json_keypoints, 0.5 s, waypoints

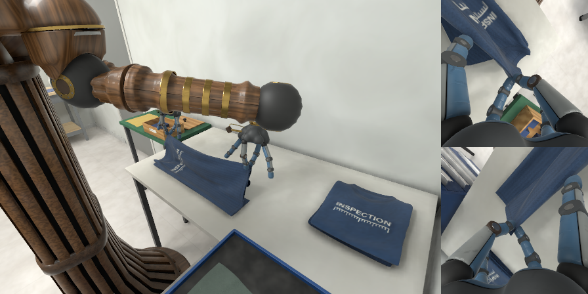R 576 -246 172, -33 -7 -94, 93 17 -34, 0, tips 0 -9 180, 128 0 171, 1 10 180, -116 0 177. L 460 368 171, -33 -5 -94, -93 -18 33, 0, tips 0 8 180, 115 0 177, 6 -7 177, -115 0 177. Base. Camera 58 -861 694, 47 75 -47, 82 -57 -8
{"right": {"points": [615.8, -237.5, 284.8, 567.0, -247.3, 175.1, 585.6, -244.0, 168.4], "thumb": [0.0, -9.1, 180.3], "index": [128.5, 0.0, 171.5], "middle": [0.8, 9.8, 180.3], "ring": [-115.6, 0.0, 177.3]}, "left": {"points": [499.9, 374.4, 284.2, 451.1, 366.2, 174.5, 469.6, 369.7, 167.8], "thumb": [0.0, 8.2, 180.2], "index": [115.4, 0.0, 176.8], "middle": [6.0, -6.6, 177.1], "ring": [-115.5, 0.0, 177.2]}, "base": [0.0, 0.0, 0.000]}

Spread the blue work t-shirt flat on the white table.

{"right": {"points": [619.0, -236.9, 281.4, 570.6, -246.7, 171.6, 589.2, -243.3, 164.9], "thumb": [0.0, 18.0, 162.2], "index": [129.7, 0.0, 170.5], "middle": [0.5, -27.1, 153.0], "ring": [-115.5, 0.0, 177.3]}, "left": {"points": [502.9, 376.3, 281.0, 454.4, 367.5, 171.1, 473.0, 371.0, 164.5], "thumb": [0.0, -18.3, 162.7], "index": [115.3, 0.0, 176.8], "middle": [-0.2, 24.3, 153.6], "ring": [-115.8, 0.0, 177.0]}}
